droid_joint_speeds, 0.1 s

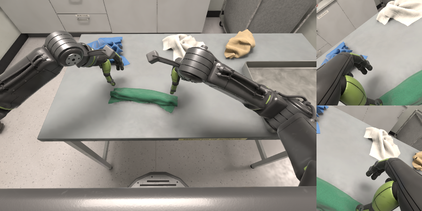R joints 53 27 -59 120 28 -102 81, 463 -60 893, 4 16 -99, 98 -19 1, 64, tips 15 7 125, 24 86 126, 6 86 125, -10 40 66, -21 39 60. L joints 53 48 -52 113 52 -73 46, 503 158 891, -3 -18 -98, -98 19 0, 64, tips 15 -7 124, 24 -86 125, 6 -86 125, -10 -40 66, -21 -39 60. Torso joints 373. Base. Head 0 58. Camera 92 0 1327, 53 0 -85, -1 -100 0

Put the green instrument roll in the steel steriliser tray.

[0.00, 0.00, 0.00, 0.00, 0.00, 0.00, 0.00, 0.33, 0.000, 0.000, 0.000, 0.000, 0.000, 0.000, 0.000, 0.000, 0.000, 0.000, 0.000, 0.000, 0.000, 0.000, 0.000, 0.00, 0.00, 0.00, 0.00, 0.00, 0.00, 0.00, 0.33, 0.000, 0.000, 0.000, 0.000, 0.000, 0.000, 0.000, 0.000, 0.000, 0.000, 0.000, 0.000, 0.000, 0.000, 0.000, 0.000, 0.000, 0.000, 0.00, 0.00, 0.00]
